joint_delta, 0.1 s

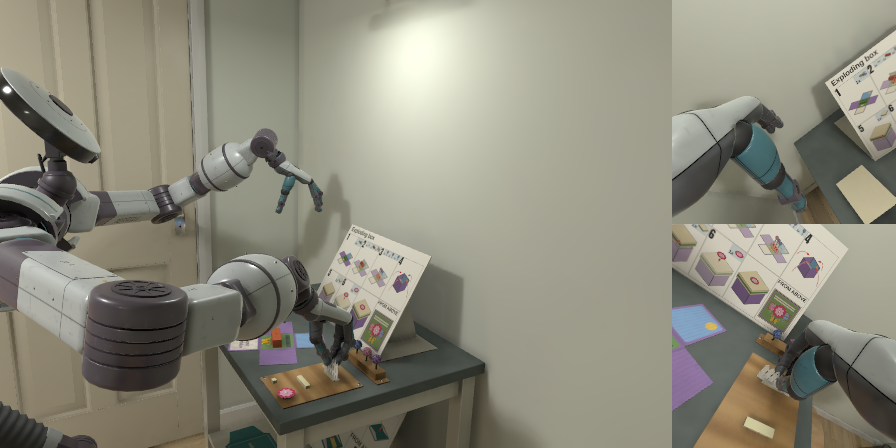R joints 121 64 -98 119 50 -57 60, 729 -252 855, 6 1 -100, 99 13 6, 0, tips 22 49 152, 33 68 154, 9 66 154. L joints 107 54 -46 95 62 -90 30, 834 370 1098, 0 0 -100, -100 0 0, 119, tips 22 14 152, 30 -130 154, 6 -130 154. Torso joints 347. Base. Camera 351 -1244 1400, 35 91 -21, 93 -36 2

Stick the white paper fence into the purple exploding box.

R506501506503511492495500t501509497i499496499m500496498 B500500500
